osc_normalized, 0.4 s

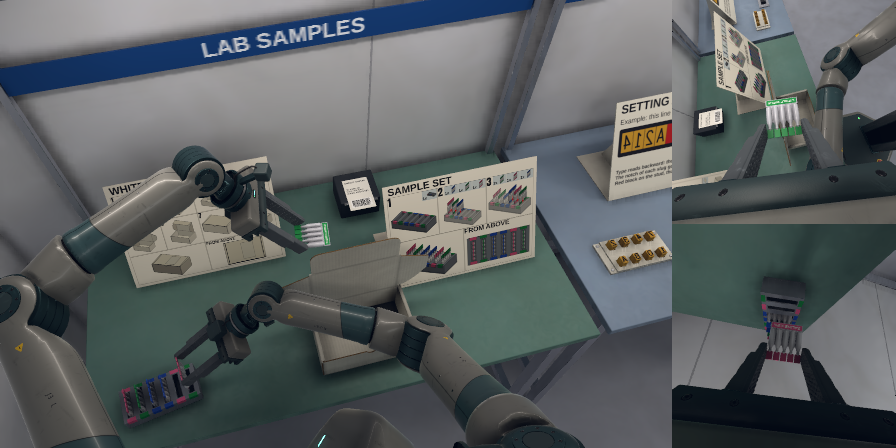R 519 274 145, -14 81 -57, -99 -17 1, 56. L 619 -25 423, -6 -57 -82, -99 11 0, 56. Base. Camera 13 33 1292, 57 -13 -81, -24 -97 -2

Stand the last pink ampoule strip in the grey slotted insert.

[0.021, 0.097, -0.011, 0.000, 0.000, 0.000, 0.22, 0.000, 0.003, 0.000, 0.000, 0.000, 0.000, 0.22, 0.000, 0.000, 0.000]
